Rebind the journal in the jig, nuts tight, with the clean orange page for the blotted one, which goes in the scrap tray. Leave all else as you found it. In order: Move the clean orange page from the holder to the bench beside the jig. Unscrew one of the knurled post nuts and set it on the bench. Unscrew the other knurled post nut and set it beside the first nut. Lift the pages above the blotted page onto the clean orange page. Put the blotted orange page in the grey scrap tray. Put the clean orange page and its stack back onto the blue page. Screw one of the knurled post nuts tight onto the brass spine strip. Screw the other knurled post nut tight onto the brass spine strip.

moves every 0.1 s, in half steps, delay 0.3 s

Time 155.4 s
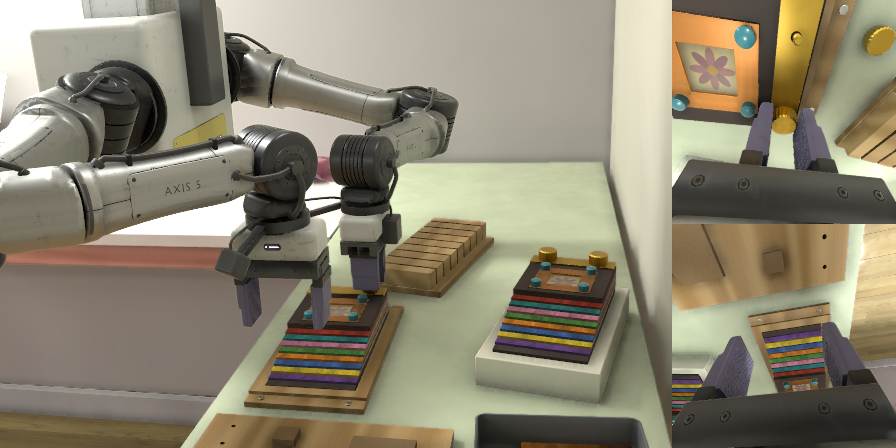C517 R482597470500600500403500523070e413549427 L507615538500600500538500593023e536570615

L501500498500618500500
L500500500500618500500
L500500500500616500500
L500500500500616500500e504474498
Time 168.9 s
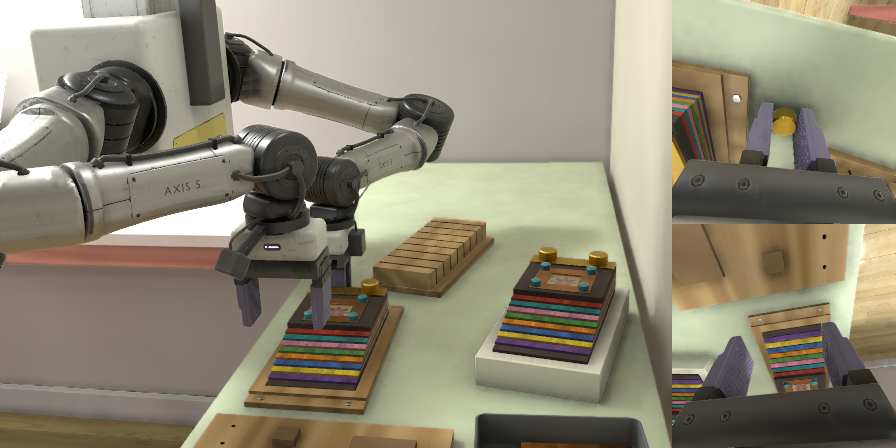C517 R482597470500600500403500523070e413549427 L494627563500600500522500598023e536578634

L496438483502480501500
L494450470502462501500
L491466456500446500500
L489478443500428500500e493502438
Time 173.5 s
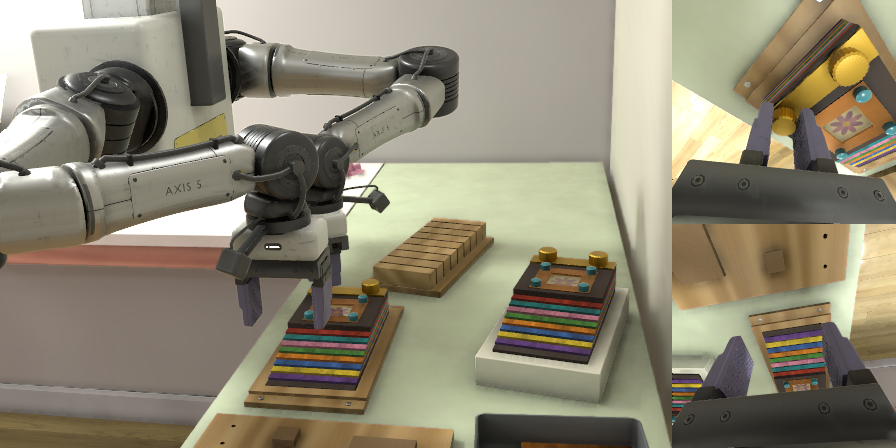C517 R482597470500600500403500523070e413549427 L490614542500600500522500402023e537553608

L497502501500618500500
L497502501500618500500
L497502501500618500500
L499502502500618500500
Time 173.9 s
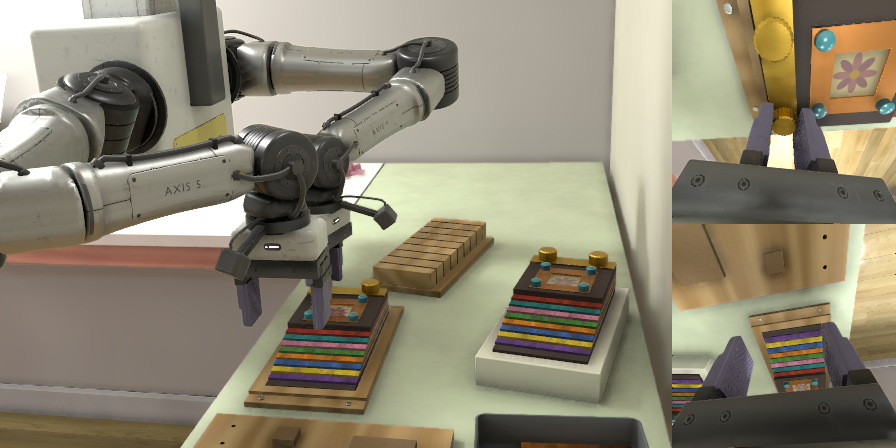C517 R482597470500600500403500523070e413549427 L490615542500600500443500418023e537549607

L499502502502618501500
L499504502500612500510e497484493
L499504502500584500508
L501502503500544500500
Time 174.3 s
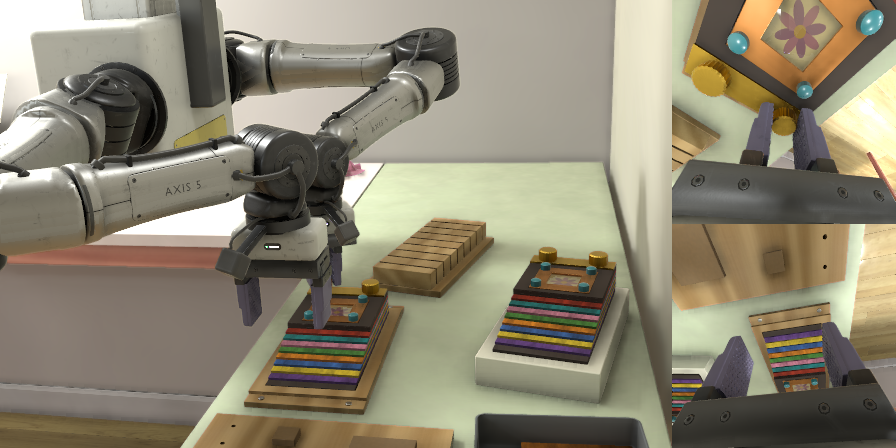C517 R482597470500600500403500523070e413550427 L490615542500600500401500488023e537546606

L501502503500478500500
L501502503500418500500
L501502503500386500500
L499502502502380501500
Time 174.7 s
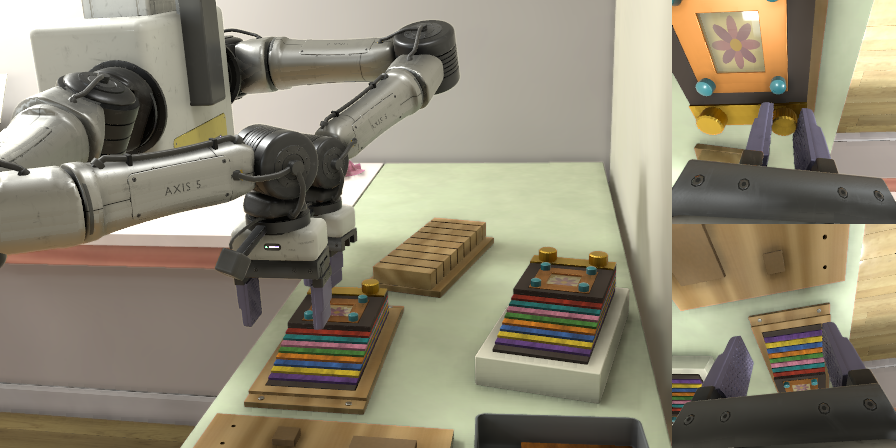C517 R482597470500600500403500523070e413549427 L490615542500600500411500545023e536543605

L500502500500380500500
L501500498500382500500
L500500500500382500500e501510503
L500500500500382500500
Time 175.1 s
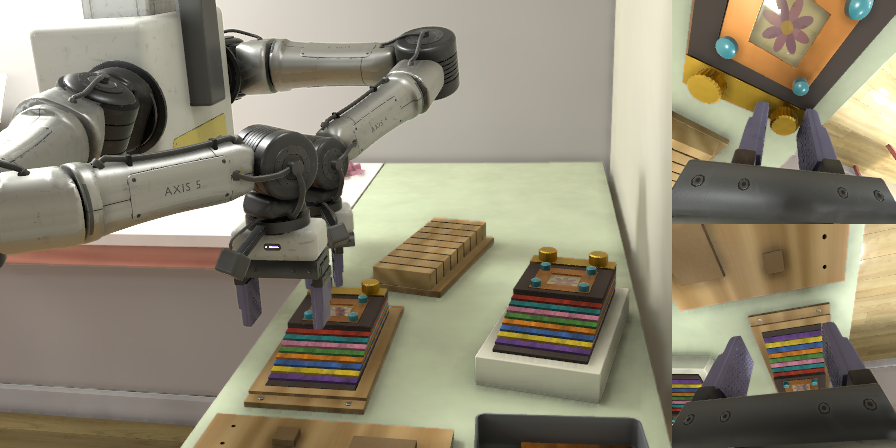C517 R482597470500600500403500523070e413549427 L490615542500600500402500480031e537546606

L500500500500384500500
L500500500500382500500
L500500500500382500500
L500500500500382500500
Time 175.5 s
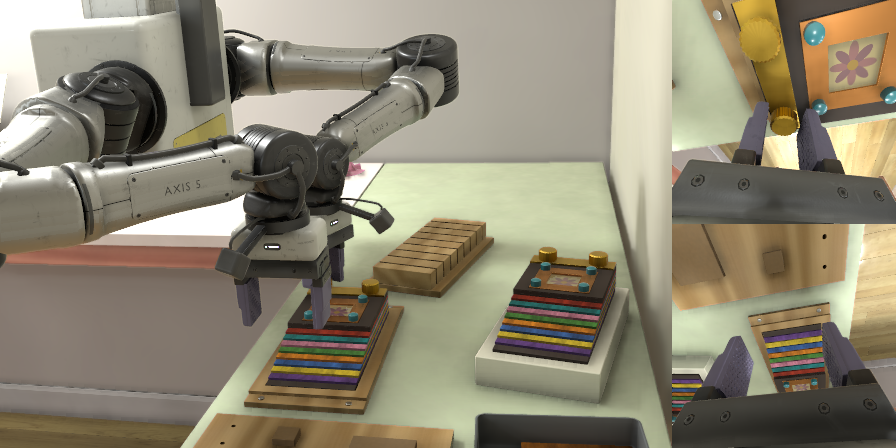C517 R482597470500600500403500523070e413549427 L490615542500600500450500414031e537549607

L500500500500382500500
L500500500500382500500
L500500500500384500500e497518501
L500500500500382500500
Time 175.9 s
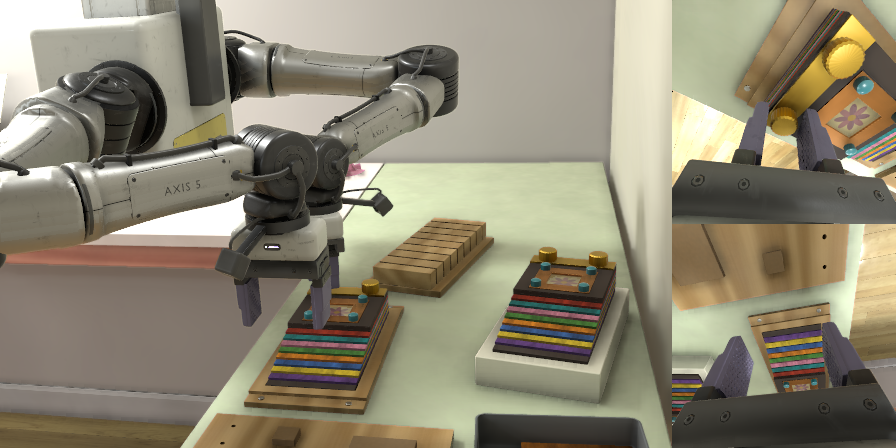C517 R482597470500600500403500523070e413549427 L490615542500600500530500405031e537553608

L500500500500382500500
L500500500500382500500
L500500500500384500500e498520503
L500500500500382500500
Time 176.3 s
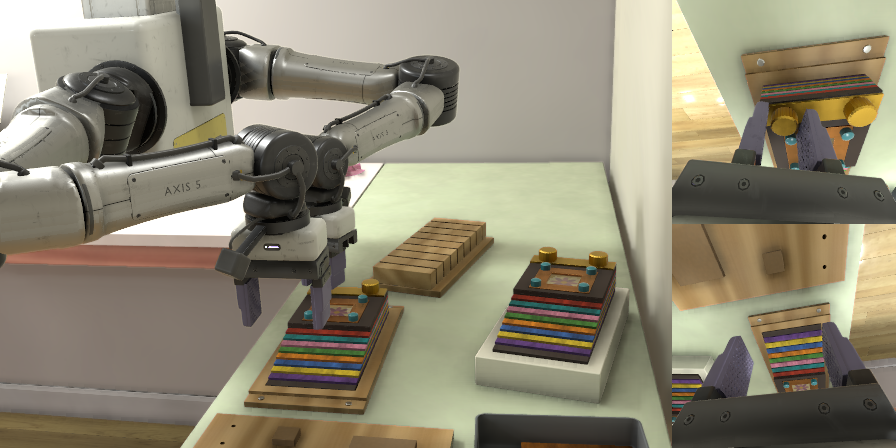C517 R482597470500600500403500523070e413549427 L490615542500600500591500458031e537558609

L500500500500382500500
L498500499500382500500
L500500500500384500500
L500500500500382500500
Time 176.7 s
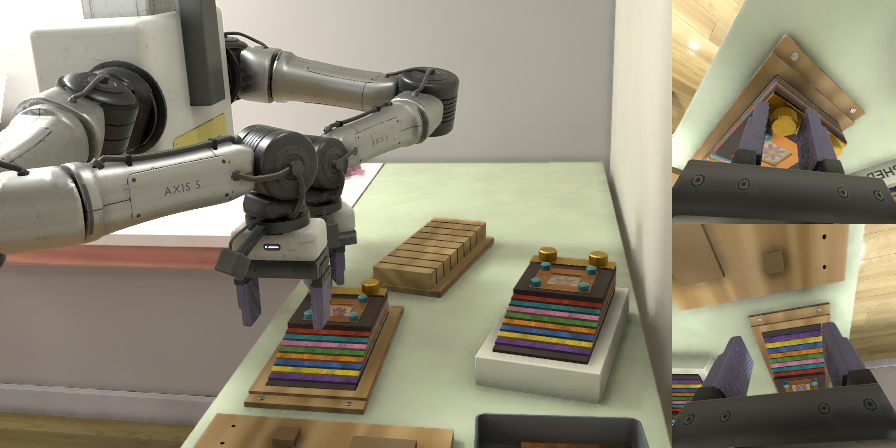C517 R482597470500600500403500523070e413549427 L490615542500600500592500539031e536562610

L500500500500382500500e496526507
L500500500500382500500
L500500500500384500500
L500502500500388500468
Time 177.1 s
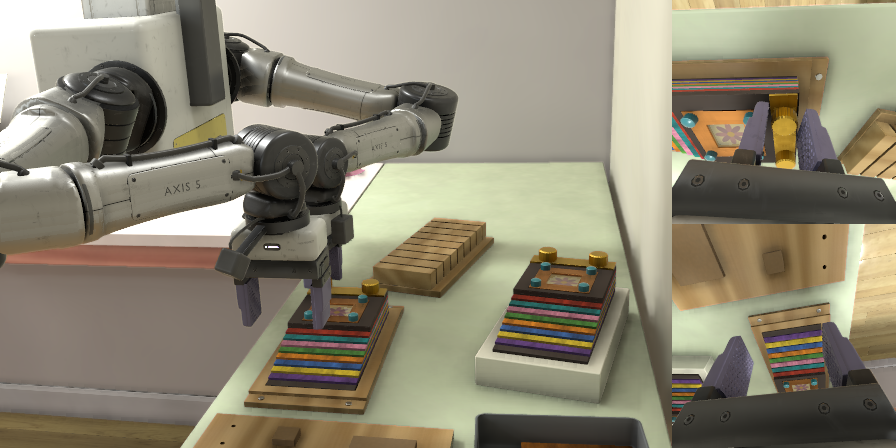C517 R482597470500600500403500523070e413549427 L490615542500600500533500594031e535569610

L500500500500416500500
L500500500500450500500
L500500500500478500500
hold
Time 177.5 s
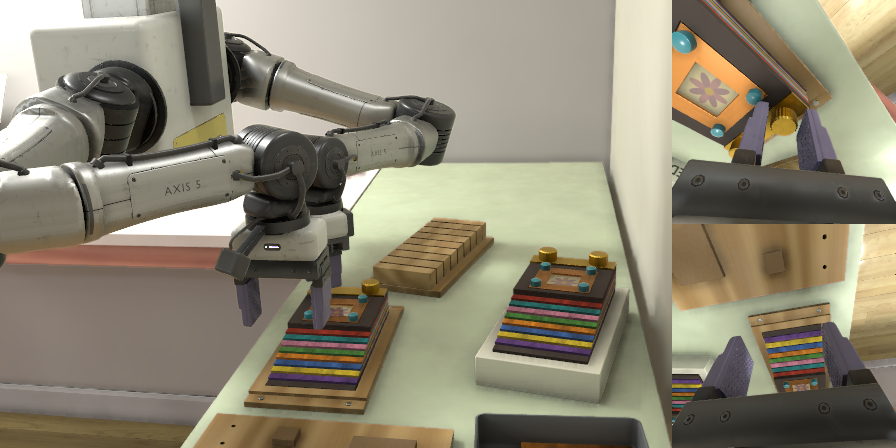C517 R482597470500600500403500523070e413549427 L490615542500600500453500588031e533575611

hold
hold
hold
L500500500500546500500
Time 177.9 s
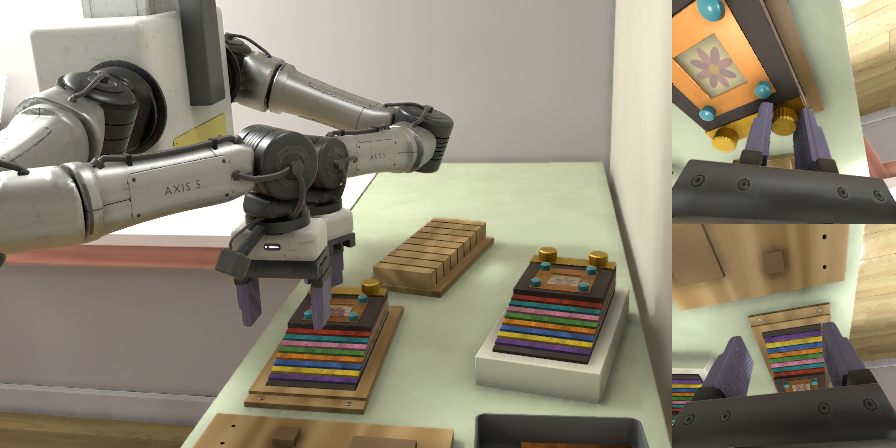C517 R482597470500600500403500523070e413549427 L490615542500600500434500575024e533578612

L500500500500592500500e511468498
L500500500500616500500
L500500500500618500500
L500500500500618500500
L500500500500618500500e509464497
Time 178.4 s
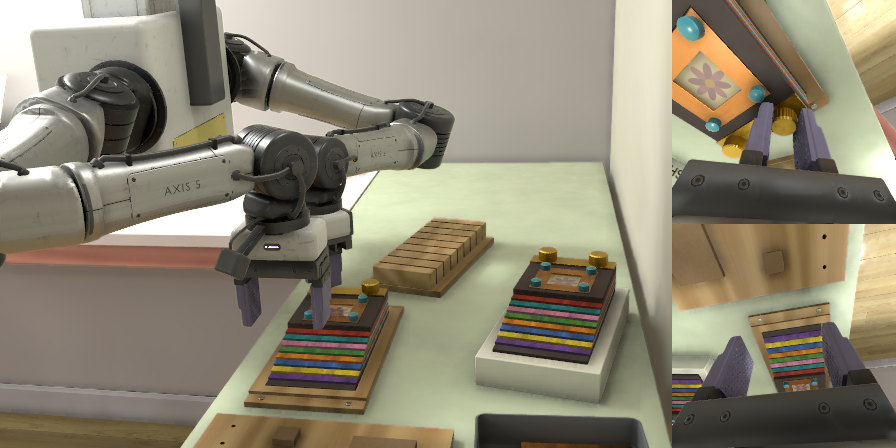C517 R482597470500600500403500523070e413549427 L490615542500600500451500587023e534575611

L500500500500616500500
L500500500500616500500
L500500500500618500500
L500500500500618500500
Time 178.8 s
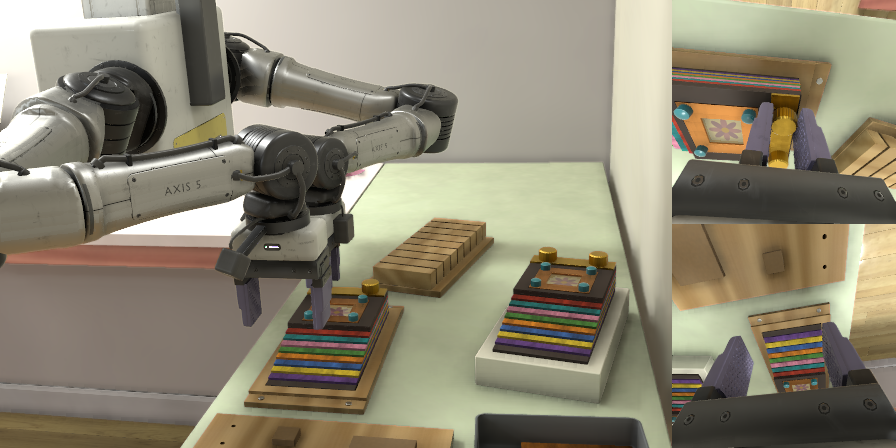C517 R482597470500600500403500523070e413549427 L490615542500600500541500591023e535568610

L498500499500618500500
L498500499500618500500e505468496
L498500499499618502500
L498500499500618500500
